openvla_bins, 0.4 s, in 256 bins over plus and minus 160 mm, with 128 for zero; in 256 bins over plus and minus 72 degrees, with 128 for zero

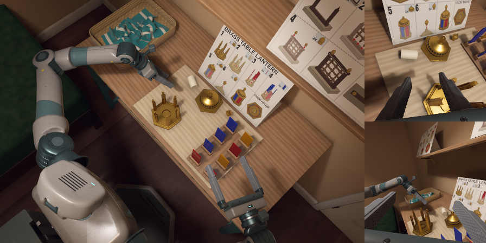R 148 143 985, -34 -85 41, 88 -14 45, 128. L -66 -189 1371, 61 33 72, 36 70 -62, 60. Base. Camera 2166, 0 -37 -93

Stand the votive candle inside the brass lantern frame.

128 128 128 128 128 128 255 141 120 142 115 109 112 120 128 128 128
